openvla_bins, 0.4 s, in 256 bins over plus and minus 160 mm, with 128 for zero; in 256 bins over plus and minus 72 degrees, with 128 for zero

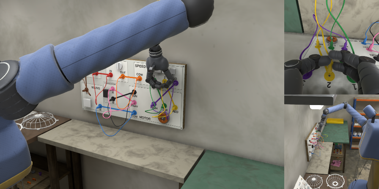R 93 -37 1420, 16 82 54, -89 -12 44, 0, tips 0 -13 158, 15 2 159, -15 12 161. Base. Camera 1526, -1 -96 -29

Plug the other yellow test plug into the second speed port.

129 128 130 128 129 128 0 128 129 128 128 127 128 128 127 127 128 128 128
